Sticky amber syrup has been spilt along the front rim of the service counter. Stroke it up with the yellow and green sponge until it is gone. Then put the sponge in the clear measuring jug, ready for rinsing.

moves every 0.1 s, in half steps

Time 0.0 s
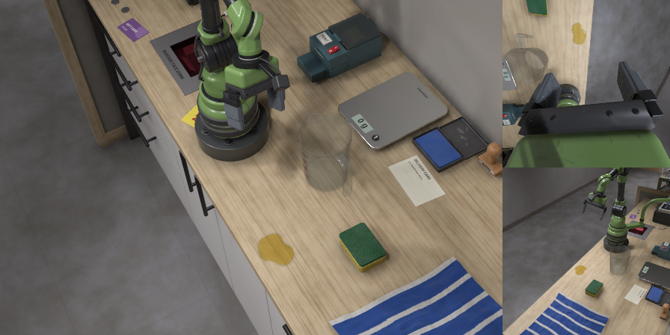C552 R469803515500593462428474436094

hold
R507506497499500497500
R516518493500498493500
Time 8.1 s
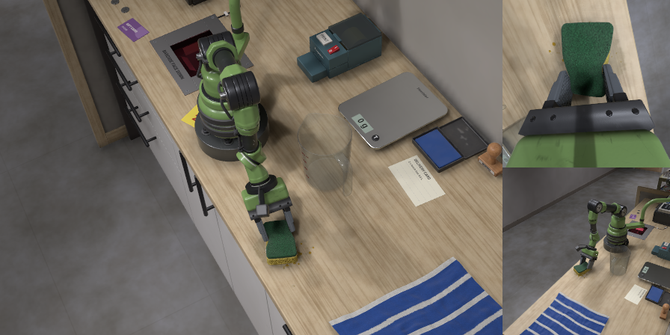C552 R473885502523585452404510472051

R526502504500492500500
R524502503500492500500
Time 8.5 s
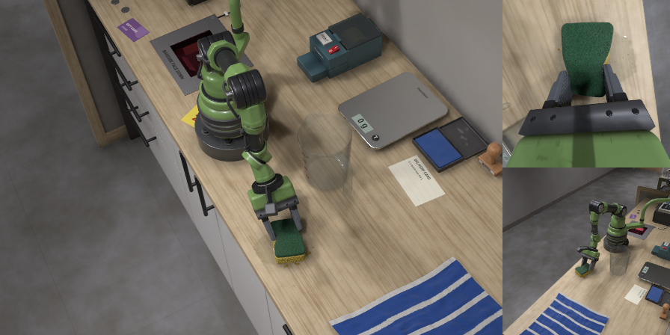C552 R477885503525585453406510468051

R518498502
R499480494503500499500
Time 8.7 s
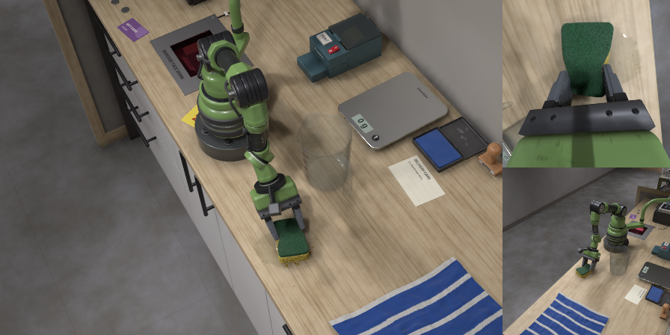C552 R478885503525585454406509466051

R475466484504510500500
R438476471506522501500
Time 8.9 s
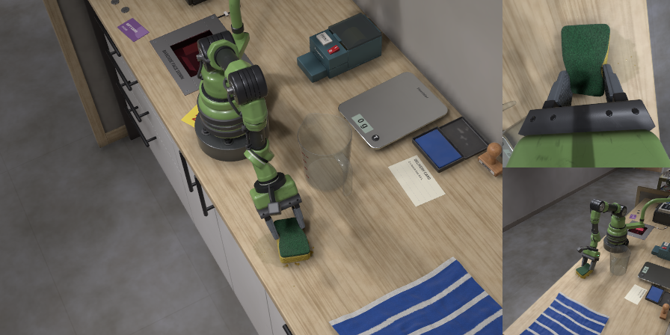C552 R477882502525586454406510468050

R417500462508530503500
R432522469506524501500
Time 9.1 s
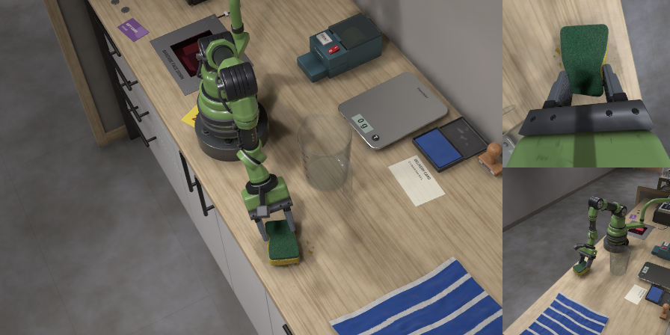C552 R471881499520587455404510476050

R468528483504512500500
R511522497502496501500
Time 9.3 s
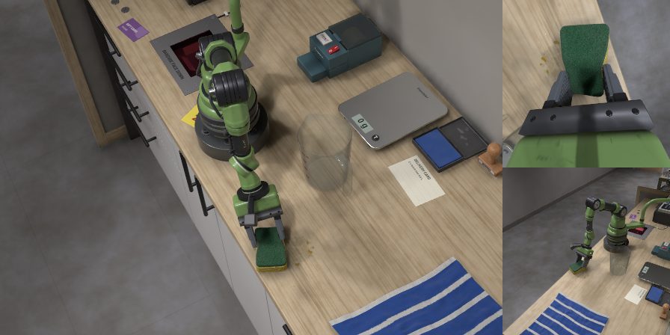C552 R467884497518587455402510481050

R537512505502488501500
R552506507500482500500
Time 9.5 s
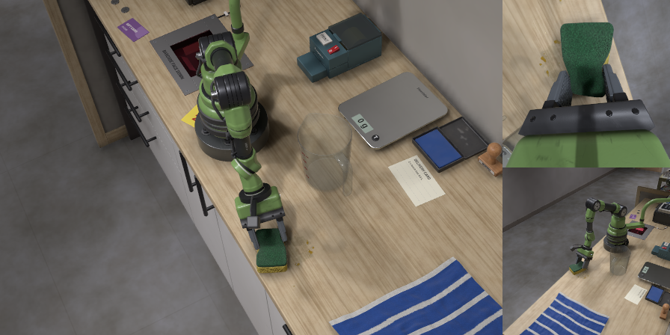C552 R469885497519588456403510478051

R558502508500482500500
R557502507500482500500
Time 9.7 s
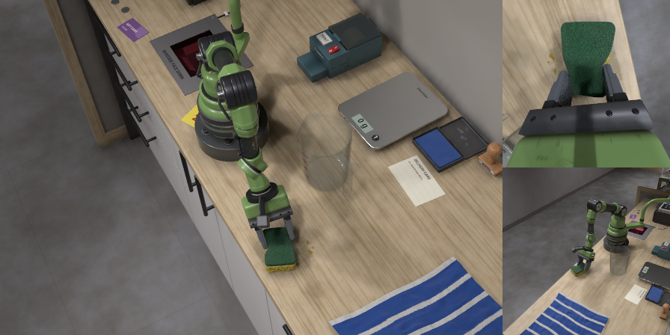C552 R473885498521588457404510473051

R552502507500482500500
R546502505501484498500
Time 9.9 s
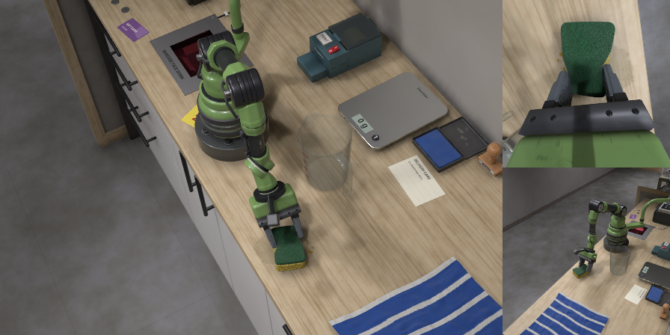C552 R478885498523588458405509469051

R541502507501486498500
R535502505500488500500
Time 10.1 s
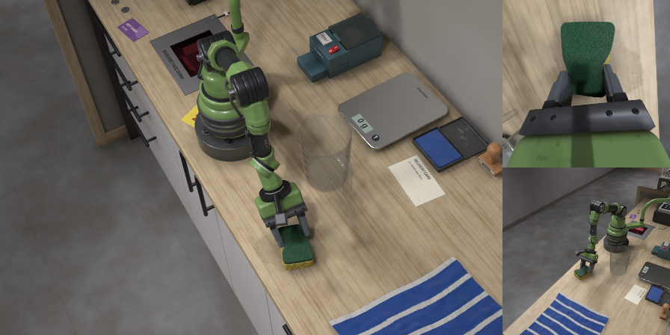C552 R481885499525588459407510465051

R530502505500490500500
R527502505500492500500
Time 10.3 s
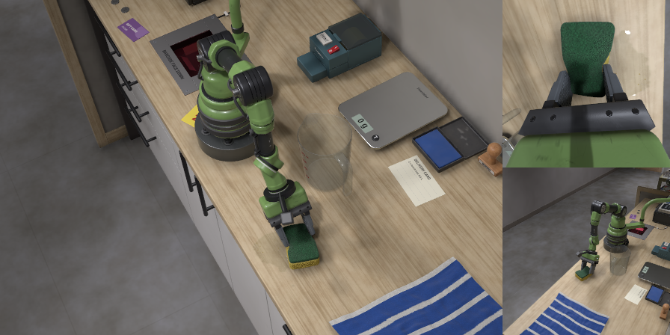C552 R484885499526588459408509462051

R524502503501492498500
R523502505501492498500
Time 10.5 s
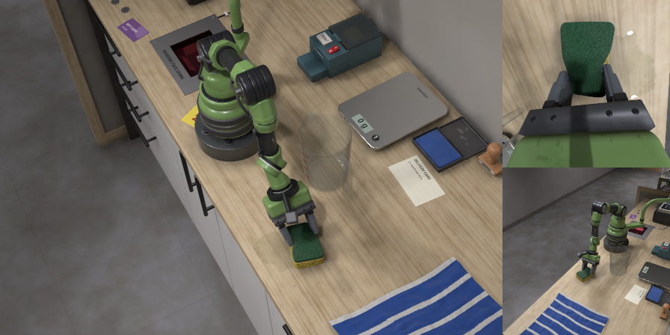C552 R485885499527588460409510461051

R521500504501492498500
R521486504
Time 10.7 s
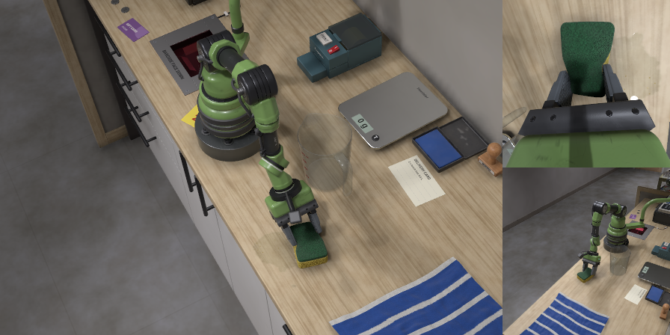C552 R487885500528588460409510459051

R522466507504494498500
R532434517508496491500
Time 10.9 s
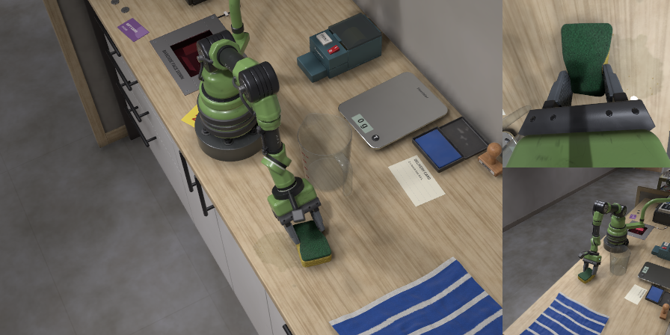C552 R489883500529588461410511458050

R539410532514498485500
R539412536517500485500
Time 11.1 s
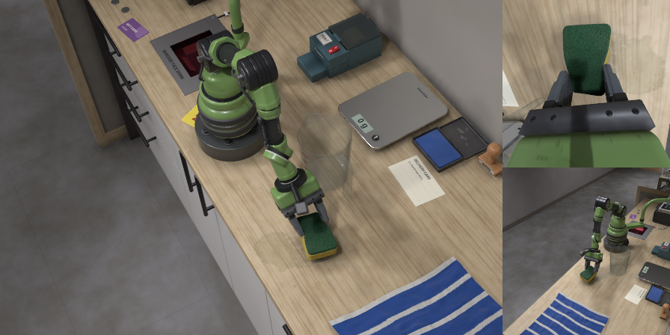C552 R492876502532588465411515457050

R531432534513500487500
R518462521
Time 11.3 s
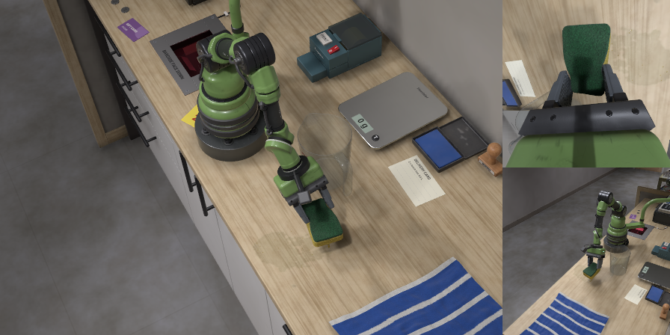C552 R495869505536588469412521458050

R510484511505500496500
hold
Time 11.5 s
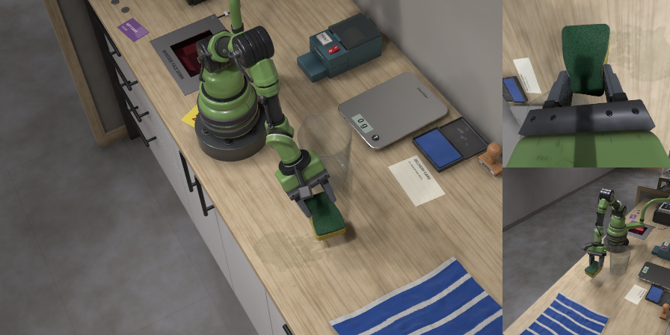C552 R496867506537588470412523458050

hold
R500500500
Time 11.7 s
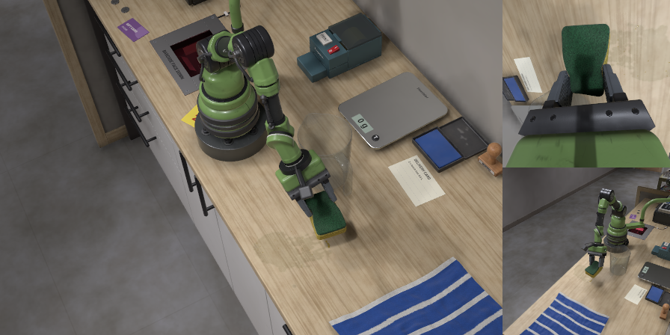C552 R496867507537588470412523459050

hold
hold
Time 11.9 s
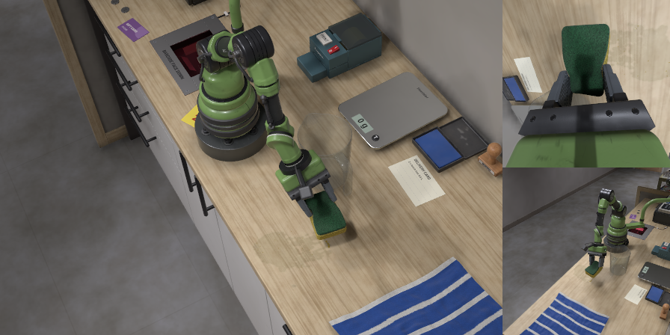C552 R496867507537588470412523458050

R482506498499504502500
R461512494498508503500
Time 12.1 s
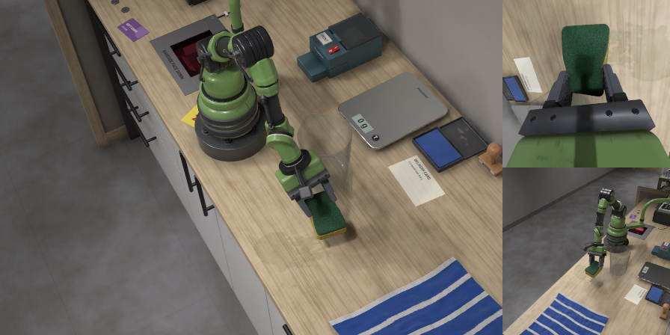C552 R496867506537588470412523459050

R426526486496516507500
R397536480492522509500
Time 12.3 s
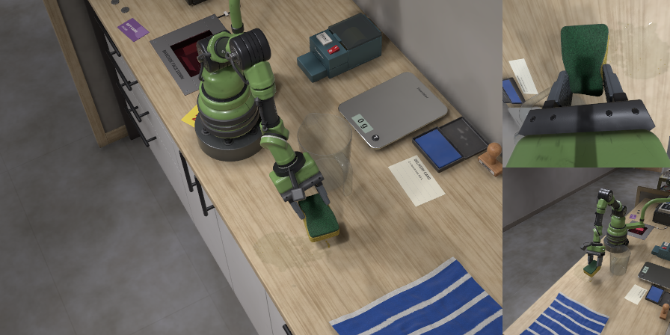C552 R491869506535588468410522462050

R377544477490528512500
R373548477489530514500
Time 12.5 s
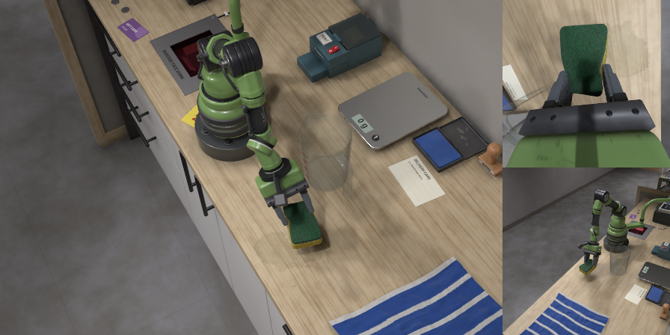C552 R481872504530588463407518468050

R394556481489526514500
R421562486493522512500
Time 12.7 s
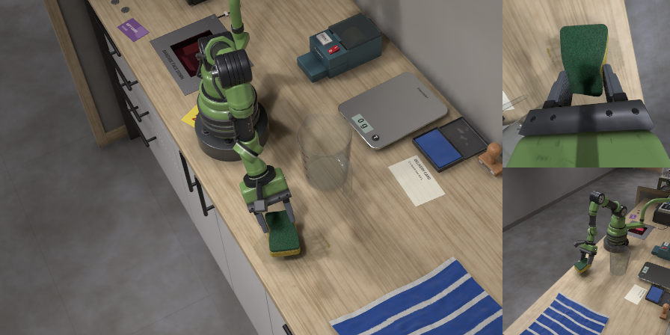C552 R471877502523588458404514475050

R455556493495514508500
R481540497
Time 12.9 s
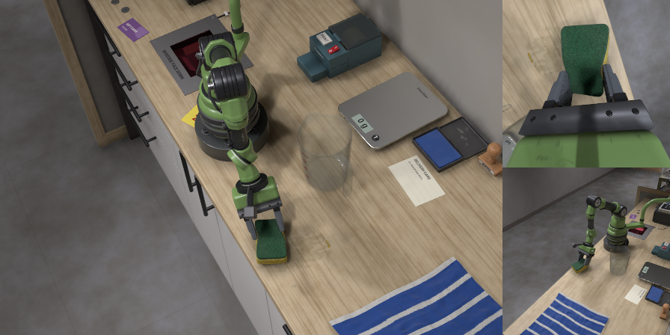C552 R466882501519588456403511480050

R503524499499500502500
R517512499500496500500
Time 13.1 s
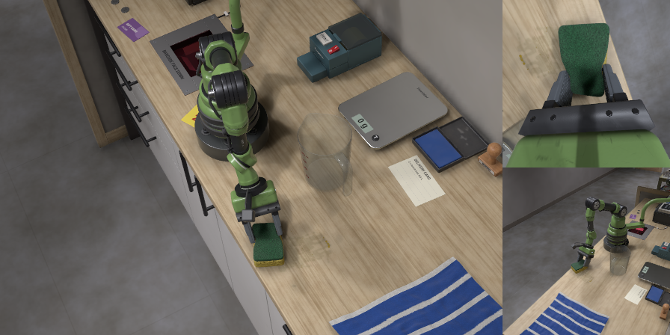C552 R466884501518588455402510481051

R524508499500492500500
R529504499500492500500
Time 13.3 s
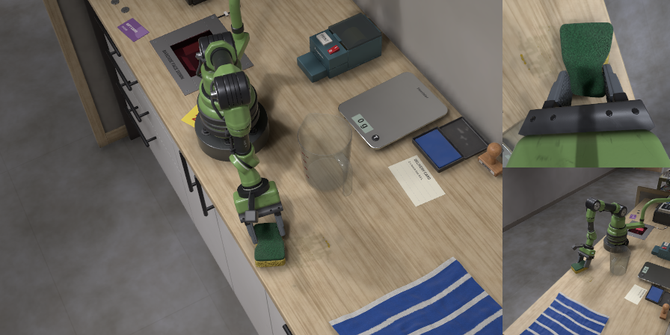C552 R467885501519588455403510479051

R532504499500490500500
R532502499500490500500
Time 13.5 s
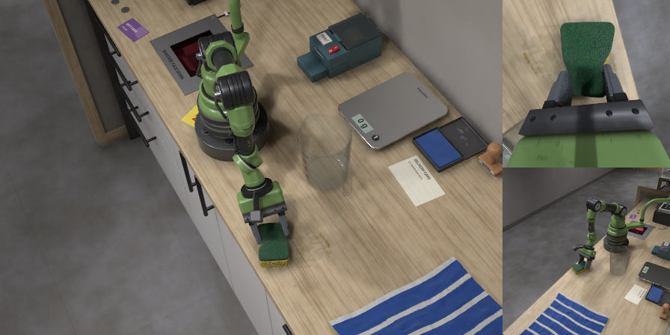C552 R470885501519587456403510477051

R532502499501490498500
R532502501503490499500
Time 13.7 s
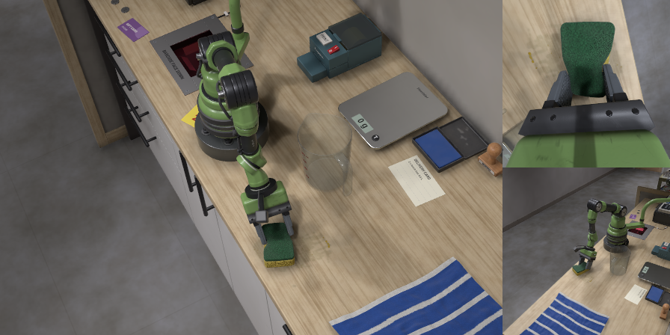C552 R472885501520587456404510474051

R533502500501490498500
R533502500500488500500
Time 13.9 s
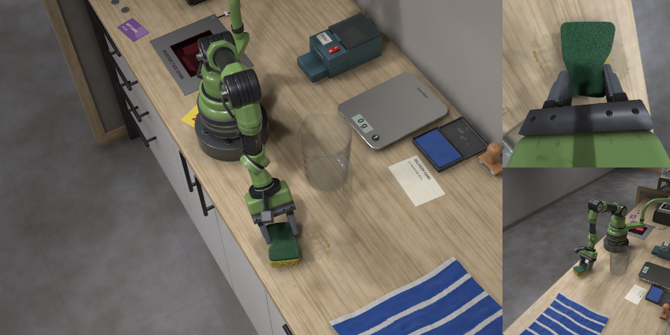C552 R475885501522588457405510472051

R532502499500490500500
R533502500501490498500
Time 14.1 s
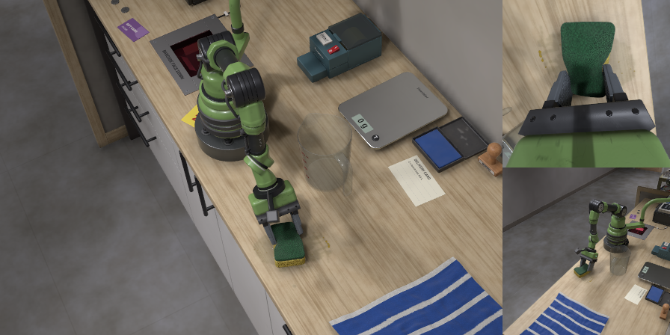C552 R477885501523588457405509469051

R533502500501490498500
R532502501501490498500
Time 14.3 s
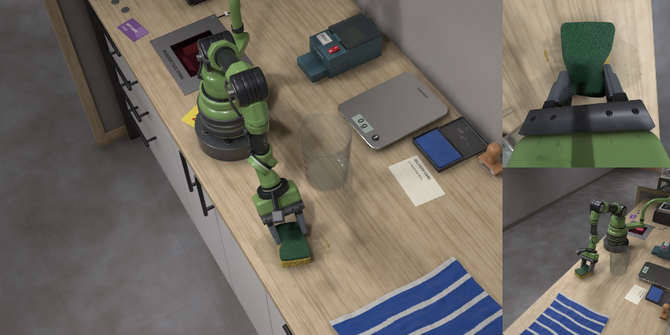C552 R480885500524588458406510466051

R531502500500490500500
R531502500500490500500
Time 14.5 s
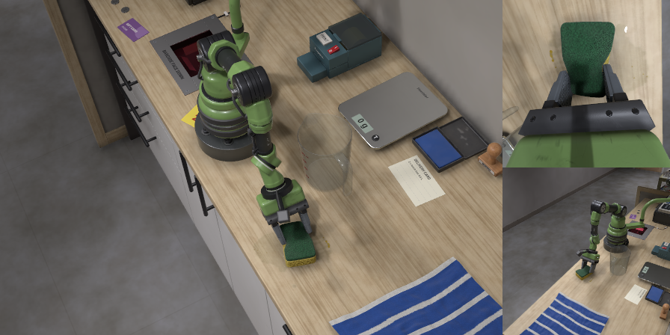C552 R482885500525588459407510464051

R533502500501490498500
R533502500501490498500
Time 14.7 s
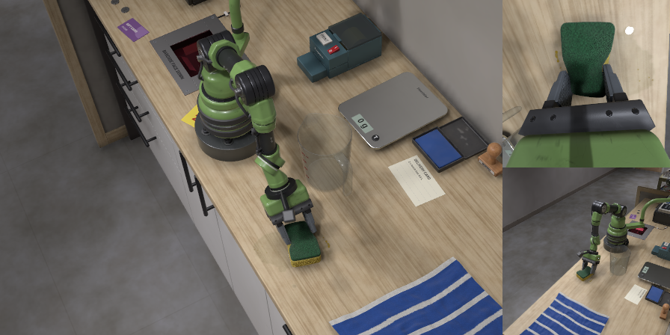C552 R484885500526588459408509462051

R533502500503490499500
R531502500502490501500
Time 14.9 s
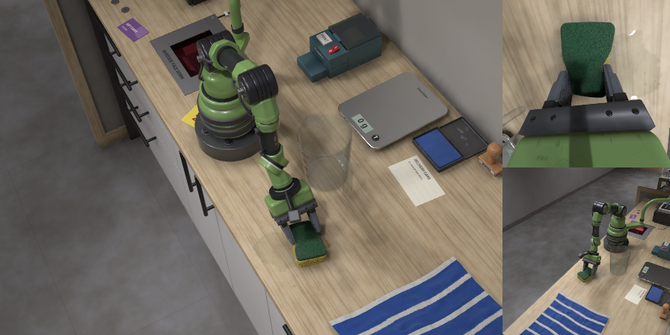C552 R487885500527588460409510459051

R531502500500490500500
R531502500500490500500
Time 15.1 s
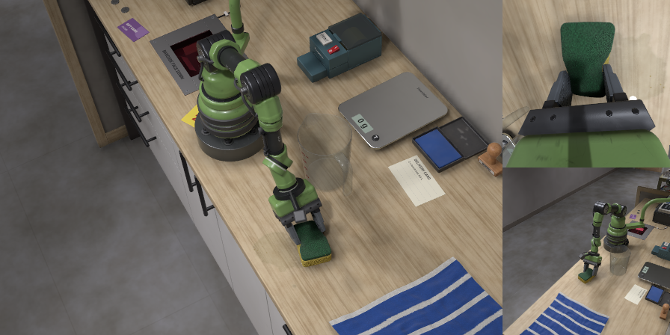C552 R489885500528588461410509457051

R532502501501490498500
R532502501501490498500
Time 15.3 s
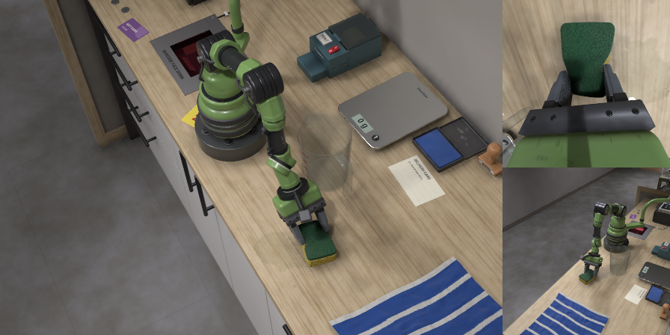C552 R492885500529588462411509455051

R533502500501490498500
R531502500500490500500
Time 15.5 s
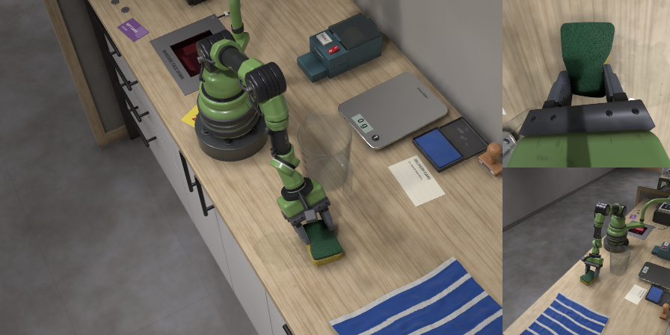C552 R494885500530588462413510452051

R531502500500490500500
R528498501502490501500
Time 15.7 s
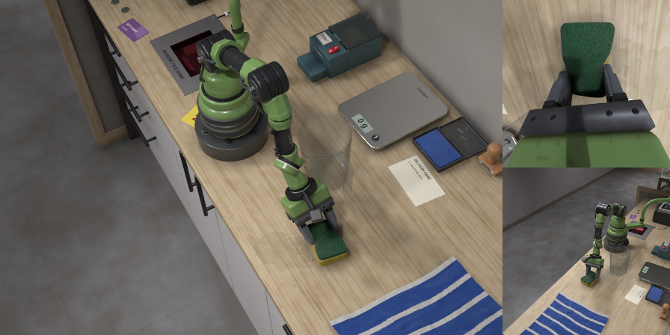C552 R497885500531588463414510450051

R525480502503488499500
R522460502504486500500
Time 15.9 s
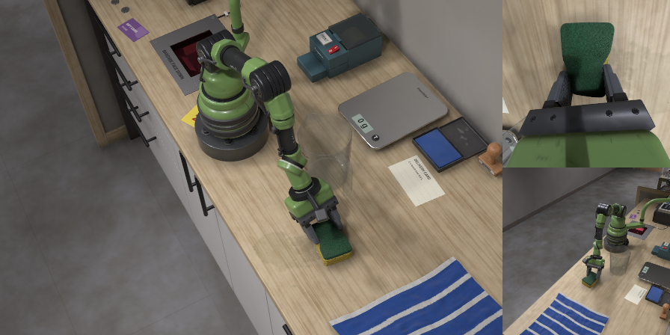C552 R499884500532588465415510447050

R521442508506484501500
R518434513507482504500
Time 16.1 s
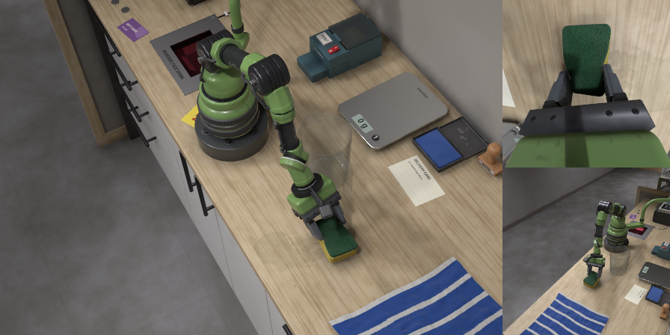C552 R501880501534588468418510444050

R515436517504482505500
R512450515501486506500
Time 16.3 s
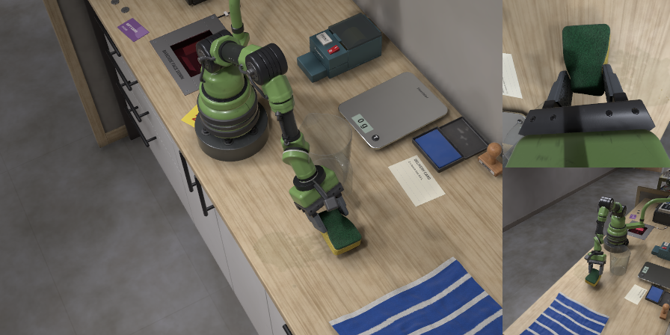C552 R502874502534589471421510440050

R509466513
R505482508501496503500
